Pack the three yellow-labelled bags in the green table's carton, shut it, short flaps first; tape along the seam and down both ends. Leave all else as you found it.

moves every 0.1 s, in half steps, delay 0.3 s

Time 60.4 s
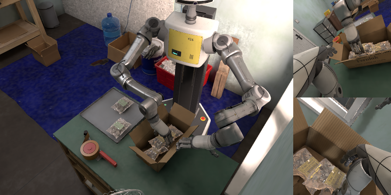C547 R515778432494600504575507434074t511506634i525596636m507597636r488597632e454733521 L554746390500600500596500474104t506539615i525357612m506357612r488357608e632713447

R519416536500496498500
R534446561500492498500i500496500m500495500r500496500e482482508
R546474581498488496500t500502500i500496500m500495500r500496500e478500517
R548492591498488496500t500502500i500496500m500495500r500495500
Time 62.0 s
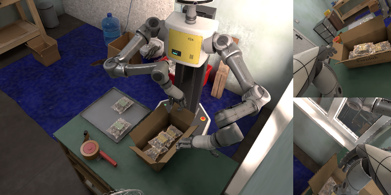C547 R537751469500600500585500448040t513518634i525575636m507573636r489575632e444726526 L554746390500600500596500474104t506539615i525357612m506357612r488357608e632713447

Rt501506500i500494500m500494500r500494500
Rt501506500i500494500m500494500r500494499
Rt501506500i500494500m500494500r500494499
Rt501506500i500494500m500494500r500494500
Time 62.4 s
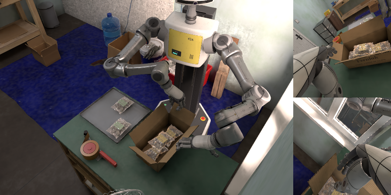C547 R537751469500600500585500448025t514525634i525568636m507565636r489568632e444726526 L554746390500600500596500474104t506539615i525357612m506357612r488357608e632713447

Rt501506500i500494500m500494500
Rt501506500i500493499m500496499r500495500
Rt501506500r500496500
R502498504t501506500 L496498504500498500500
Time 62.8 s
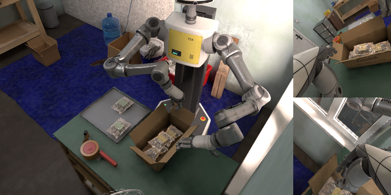C547 R537751469500600500585500448011t515532634i525561636m507558636r489560631e444726526 L554746390500600500596500474104t506539615i525357612m506357612r488357608e632713447

R508500512500498500500t501506500 L484500506500490498500
R512502520t501506500 L468502509502482494500
R515502524500496500500t501505500 L454504511502474494500
R517504524t500503499i499499500 L446504513502468494500
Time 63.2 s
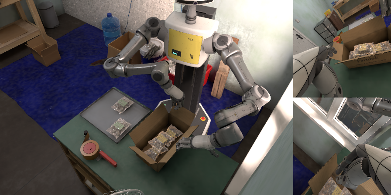C547 R537751469500600500585500448000t517539635i525555635m507554635r489556632e444726526 L554746390500600500597500475104t506539615i525357612m506357612r488357608e632713447

R521504525500498500500t501509497i498495499m500498499 L442506513502466492500
R523504527500496500500t502516494i497490497m499495498 L442506513502466492500
R523504531t502517494i498490496 L440506513500466492500
R525506533500496500500t500507497i499495497m500498499 L440506513500466492500
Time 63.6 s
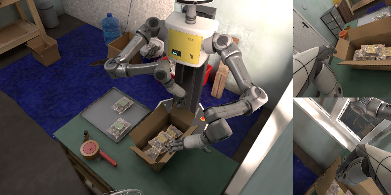C547 R541752473500600500587500450000t517543634i525555635m507555635r489556632e445727526 L544748392505600503600495496104t506539615i525357612m506357612r488357608e629715446

R525506533500496500500t500502499i500498499m500501500 L440506513502466494500
R525506531500496500500t500501499 L442508513502464492500
R523510529500496500500 L442508513500466492500
R519518524i500498499 L440506513500466492500e444496497
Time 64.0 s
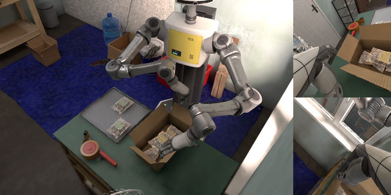C547 R547754480500600500588500453000t518545634i525555635m506553635r489556632e448729525 L530750395511599507596488525104t506539615i525357612m506357612r488357608e619716445

R517522524500498498500 L440506511502466492500
R515520522500496498500 L442506511502466492500
R510520518 L442506513500466492500
R508520514 L444510513500466492500
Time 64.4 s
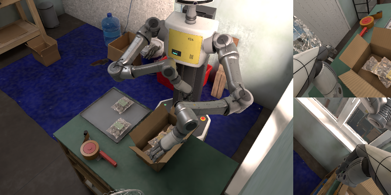C547 R551757485499600500589500454000t518544634i525555635m506554635r489556632e450732524 L519752397514598512587482546104t506539615i525357612m506357612r488357608e611715445

R504520508 L448524513500470494500
R502520504 L458542511500474494500
R500520502t500503499i499497499 L476548509500484496500
R498518498 L496546510
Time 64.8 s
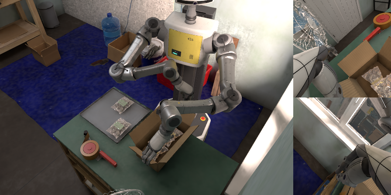C547 R554761488500600500590500456000t518544634i526555635m506554635r489556632e451736525 L507754399516597518571476567104t506539615i525357612m506357612r488357608e597715445

R484508482 L521526525
R469498465 L539506543
R461494455 L545496553e560512495
R457494451 L547494555
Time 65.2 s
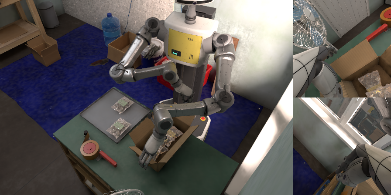C547 R553766487500600500590500456000t518544634i525555635m506554635r489556632e452739527 L503764402517597520563474573104t506539615i525357612m506357612r488357608e590719448

R453496449 L547498557
R455498449 L545502557i499503501
R459504455 L541510551i499503502
R465510461 L535514541i500503501
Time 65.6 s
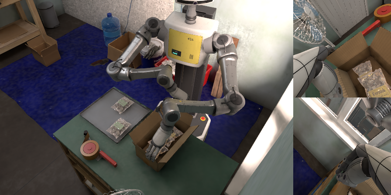C547 R544765477500600500590500456000t518544634i525555635m506554635r489556632e447735528 L513764412516597518564476573104t506539615i525355610m506357612r488357608e604723446

R469522465 L525512527m500502501
R469538469 L512510516i500503502
R473552473 L506510512m500503502
R477558477 L506510510i499503503m500503502
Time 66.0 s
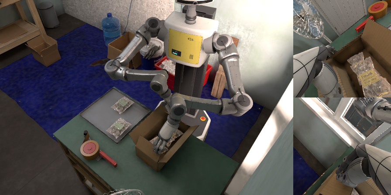C547 R536767467500600500590500456000t518544634i525555635m506554635r489556632e445732529 L521766422516597518564476573104t506539615i525356610m507355611r488357608e615726447

R486556486 L506510510m500503502
R492550494 L506508508i500503503m500503502
R496534500t501511497i498494498m500498499 L504506506m500503502
Rt502518493i497490496m500495498
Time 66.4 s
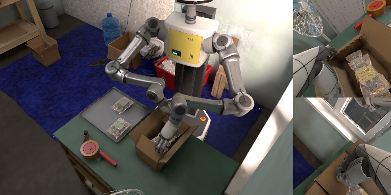C547 R531777461500600500590500456000t518544634i525555635m506554634r489556632e445736531 L523768424516597519564475573104t506539615i525357611m506356611r488357608e617728448

Rt502521492i497489496 Lm500503502
Rt502520492i498489495
R502498506t502519492i498489495
R500474508t502519492 Lm501503501
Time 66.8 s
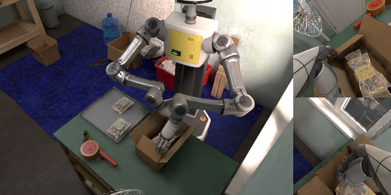C547 R530783460500600500590500456000t518545634i524554635m506552634r489556632e445739532 L523769424516597519564475573104t506539615i525358612m506357612r488357608e618729448

R498444514t501511496i497493497m500498499
R494420518t500501499i499499499m500501500 Li500501501
R488408518t500500499i499499499
R476406519500502498500 Li500501500m500501501
R459414521498504494500
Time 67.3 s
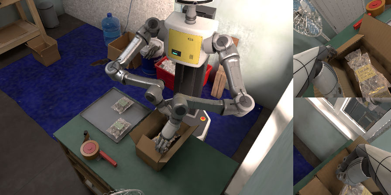C547 R529777461500600500590500456000t518546633i526554635m506552634r489556632e444736532 L523769424516597519564475573104t506539615i525359613m507358612r488357608e618729448

R431444524494508488500i500498500
R407476524492512484500 L500502504
R397490523490514480500 L504514510500500500500
R394496521490514480500 L510528516498500502500
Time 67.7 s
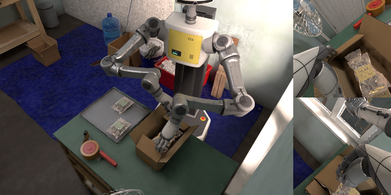C547 R524758465502600498589497454000t518544633i525555635m506553634r489556632e437726534 L523769424516597519564475573104t506539615i525358612m507358612r488357608e618729448

R398506513488514480500i499498499 L512536516494500504500i500500501m500501501
R404518500487516478500 L512538514492500506500
R417536480488514480500 L510534510490500508500
R437550464486512482500 L508530508490500510500i501501500
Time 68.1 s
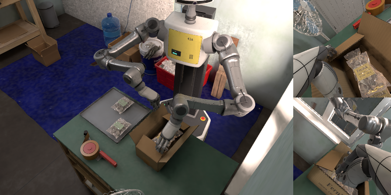C547 R500755469516598488581480446000t518544633i526555636m506553634r489556632e422730561 L524772426514598517564478574104t506539615i525358612m507357612r488357608e622733450

R457548463488510484500 L506528506488500510500t500501499
R469536473492508488500 L506528506488500510500m500504503
R486518486 L506526506490500510500
R498504496498502500500 L506522506490500508500
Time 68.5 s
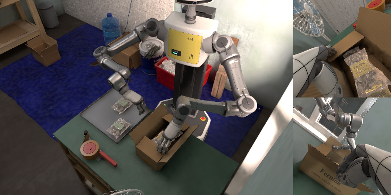C547 R485761465528593477573464442000t518544633i525555635m506553634r489556632e421736570 L525778427508599509565488575104t506539615i525358612m506356611r488357608e626738453

L506514506m500505503
R502498502 L504508504i499499500m500505503
Lm500506503
Rt500503500i499497499 Lt500501499
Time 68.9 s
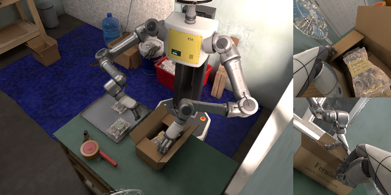C547 R481766461532591472568458440000t518544633i525555635m506553634r489556632e423741572 L526783427500600500566500576104t506539615i525358612m506356612r488357608e631744456

hold
hold
R504496500t500503499
Rt500503499
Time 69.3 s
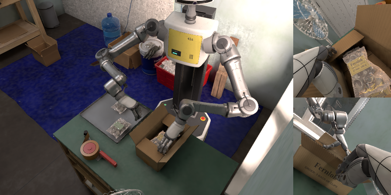C547 R481766461532591472568458440000t518544633i525555635m506553634r489556632e423741572 L526784428500600499565501576104t506539615i525357612m507357612r488357608e631744457

Rt500503499
Ri500497499
hold
hold
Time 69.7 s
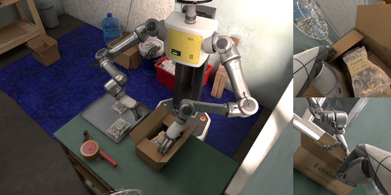C547 R481766461532591472568458440000t518545634i525555636m506553634r489556632e423741571 L526784428500600499565501576104t506539614i525357612m507358612r488357608e631744457

R520500486
R537500471
R545492465
R545482465t500503499i499497499
R543478467t500503499
R543482467t500503499m500502501 Lm500503502
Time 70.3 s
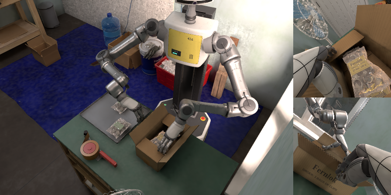C547 R485766457532591472568458440000t518545634i526555636m506553634r489556632e425742567 L526784428500600499565501576104t506539614i525357612m507358612r488357608e631744457

R545488465
R545496465 Lm500502502
R543506467
R541512469
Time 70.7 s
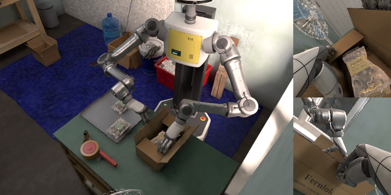C547 R495762449532591472568458440000t518544634i526555635m506552634r489556632e430742555 L526784428500600499565501576104t506539614i525357612m506358613r488357608e631744457

R535524473 Lm501502501
R531534475
R527540479i500502501 Lm502501501
R522544483t501504498 Lm502501501
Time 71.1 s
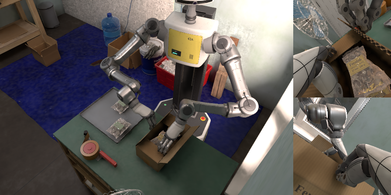C547 R503764442532591472568458440000t517543634i525553635m506552634r489556632e434743549 L526784428500600499565500576104t506539614i525357612m505358613r488357608e631744457

R516544488
R512540492t501507498i499498499m500499500 Lm502500500
R508530496t503514496i498493497m500497499
Rt504519493i497488495m500495498
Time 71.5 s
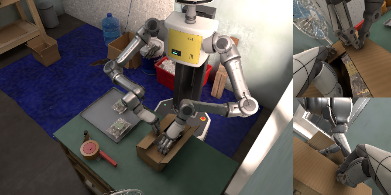C547 R508771437532591472568458440000t517543634i525554635m506553634r489556632e440747544 L526784428500600499565500576104t506539614i525357612m506358613r488357608e631744457

Rt502519493
Rt502517493 L498500502500502500500
Rt501517493i497487494 L498496502t500499500i500503502m500501502r500501502
Rt502512495i498489495m500496498 L500472502t500496502i500506505m500505505r500505505e498478488
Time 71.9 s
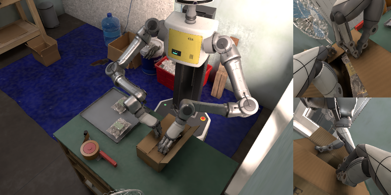C547 R510776436532591472568458441000t518547633i525556636m506553635r489556632e442749544 L526784428500600500565500576104t506539614i525357612m507358613r488357608e631744457

Rt501503498i499494497m500499499 L500442502t501492505i500509508m500508508r500508508
Rt500498500i500497499m500501500 L500416500t501492508i500510510m500511510r500511509
Rt500498500i499498499 L502402500500502500500t501490508i500511509m500511509r500511509
Rt500501499i499496499m499499500 L508410502500512500500t501489507i500511509m500511509r500511509
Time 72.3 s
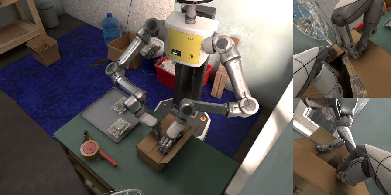C547 R510776436532591472568458441000t518548633i526556636m507553635r489556632e442749544 L526780428500600499566501575104t506536617i524361615m507361616r488360611e631740455

Rt502509496i498491497m499496498 L516428504500524500500t501489505i500512508m500511508r500511508
Rt503515493i497488495m499494497 L524456501500532500500i500511507m500511507r500511508
Rm500495497 L526478499502536500500i500512507m500512507r500511507
Rt503513494 L528490499502536500500t500498500i500511505m500511504r500511505
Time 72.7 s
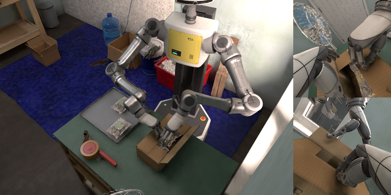C547 R510776436532591472568458441000t518547632i526557636m506554635r489556632e442749544 L527761428500600499570501571104t507524626i524374627m507374628r489373623e634730451

Rt502511495i497490496 L528492499500536500500t500497501i500512503m500511502r500511502
Rt503513495i496489496 L528494501500536500500t501493504i500511501m500511500r500511500
Ri496488495 L526496501500536500500t501491505i500509500m500511500r500511500
L526496501502536500500t501489503i500509500m500511500r500511500
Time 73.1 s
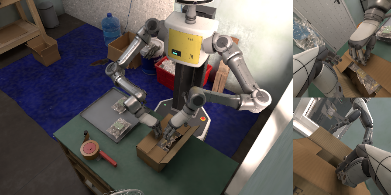C547 R510776436532591472568458441000t519549631i527556636m506552634r489556632e442749544 L532757428500600500585500553104t508518629i524387634m507387635r489386631e640725452

L528496499502536500500t502489502i500510500m500511500r500511500
Rt503513495 L528494499500536500500t502489501i500511500m500511500r500511500
L526494501500536500500i500511500m500511500r500511500
Rt501514495i495487495 L526494501500536500500t501495499i500511500m500511500r500511500e508478500
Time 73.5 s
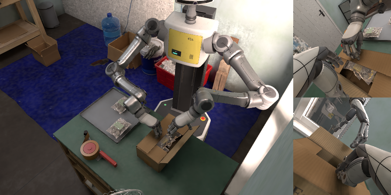C547 R510776436532591472568458441000t519550631i527556636m506552634r489556632e442749544 L538756428500600500596500527093t509509633i524401636m507401635r489400631e648720453

Rt501514494 L526494501502536500500t501494499i500511500m500511500r500511500
Rt501514494i496486494 L526494501502536498500t501491500i500505500m500505500r500505500
Rt502510496i498487495m500497499 L526494501500536498500t502490500i500505500m500505500r500505500
Rt500501499i499492497m500500501 L526494501500536500500t502489500
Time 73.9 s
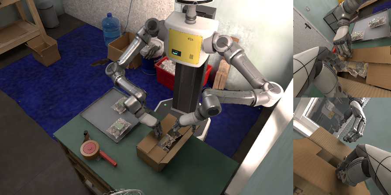C547 R510776436532591472568458441000t519551632i526557636m506552634r489556632e442749544 L544755428500600499600500500067t511498634i524415636m507415635r489414631e652715454

Rt499495501i499497499m500501501 L526496501502536500500t502489500
Rt500499500i498495498 L526494501502536498500t502489500
Rt501507497i497490496m500497498 L524494501500538498500t500493499i500505499m500503499
Rt503514494i496486494m500495497 L524498503500538498500t501480496i499513497m499507499
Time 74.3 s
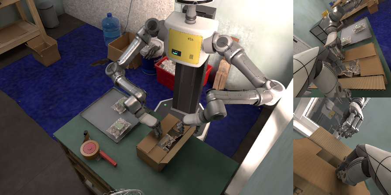C547 R510776436532591472568458441000t519550632i527557636m506553635r489556632e442749544 L550754428499600499596500472048t513486634i524422636m507422635r489422631e653712454

L524506501500534498500t500499500i500499500m499500500
R500504504 L520532502500526498500t500502501m500497501
Rt501514494 L510556506500518498500
Rt501514494 L485546522500510498500
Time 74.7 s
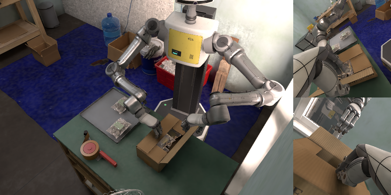C547 R510776436532591472568458441000t519550631i526557636m506552634r489556632e442749544 L556753428499600500584501446030t515473633i524428635m507426634r489423631e651712453

Rt501514494 L463518541e478512493
Rt501514495 L451498549
Rt501514494 L449492551
Rt501513494 L453498553
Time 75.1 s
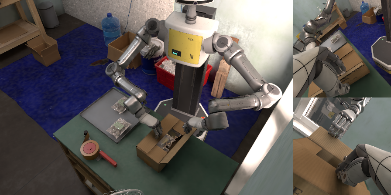C547 R510776436531591472568458441000t519551631i526557636m506552634r489556632e442749544 L556763430500600500575500434036t514475634i524423635m507423635r489423631e648717453

Rt501513494 L457504553t501495500
Rt501513494 L463512553500500502500
Rt501513494 L469518551498500506500t502491499
Rt501513494 L475528551494500510500t502490499
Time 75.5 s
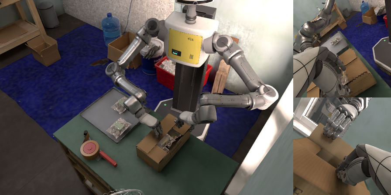C547 R510776436532591472568458441000t519551632i527557636m506552634r489556632e442749544 L546762441500600499576499434042t513481635i524423635m507423635r489423631e643719451

Rt501513494 L483534548492500514500t502489499
Rt501513494 L493536542492500516500t502488499
Rt501513494 L499540534494500514500t502487498
Rt501513494 L501542526496500512500t502486498
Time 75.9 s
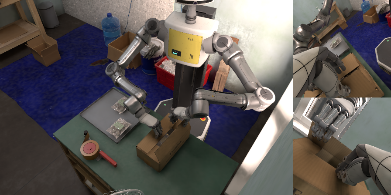C547 R510776436532591472568458441000t519551632i527557636m506552634r489556632e442749544 L540766450497600497576500435042t513481635i524423635m507423635r489423631e643723452

Rt501513494 L503540522496500510500
Rt501513494 L502528516t502487498
Rt501513494
Rt501513494 Li501500500
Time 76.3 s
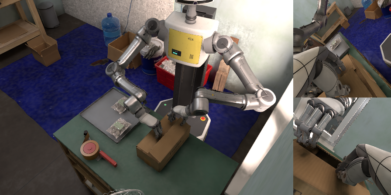C547 R510776436532591472568458441000t519551632i527557636m506552634r489556632e442749544 L539773456487599491575504434039t514478634i524423635m507423635r489423631e648729456

Rt501513494 Lt501496499
R498496504t501513495m500497499 Lt500497500
R490474510t499503498i498495497m500505500r500506501 L500510504t500499500
R480448512500502500500t496484502i500511501m501519502r500512500 L500512504t500501500
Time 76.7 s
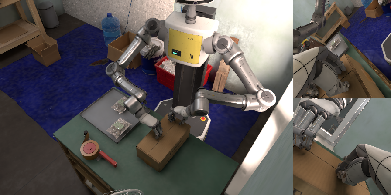C547 R510776436532591472568458440000t519551632i527557636m506552634r489556632e442749544 L539775457485598490575505434030t515469633i524424635m507423635r489423631e649731457

R462446507504514500500t495471502i500519500m501525502r500525501 L502512504
R448460497508526500500t495471503i499521500m500524501r500519500 Lt500502501
R440480487510532500500t497482501i498516499r500512499 L502512502t499503501i501498501
R442496483512534502500r500505499 Lt499504501
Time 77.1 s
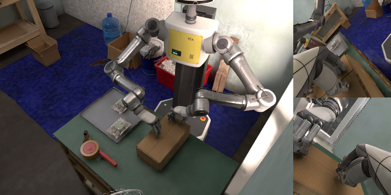C547 R507769437531591472567458439002t518544632i526562636m507563635r489564632e440747545 L539776457484598490575505434030t515470633i525425635m507423635r489423631e649731457

R442502481512536502500 Lt499505501
R442502481510536502500 Lt499506501i501497501
R442502481510536502500 Lt499507502
R441504479510536502500 Lt499508502i501496501
